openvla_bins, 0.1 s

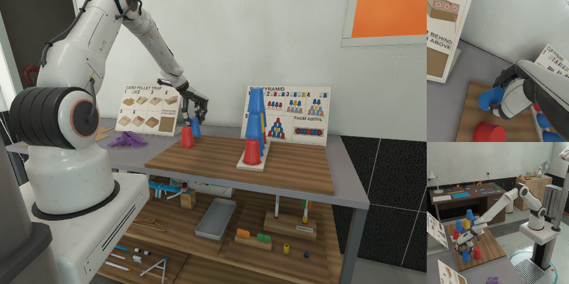R -100 -106 1199, 3 94 33, 65 -27 71, 45, tips 21 31 176, 34 98 178, 9 98 177, -14 57 88, -30 57 79. Base. Camera 1214, -3 -94 -34

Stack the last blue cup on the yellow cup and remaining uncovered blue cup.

137 116 118 128 133 130 56 128 128 128 128 128 128 128 128 128 128 128 127 128 128 126 128 128 128
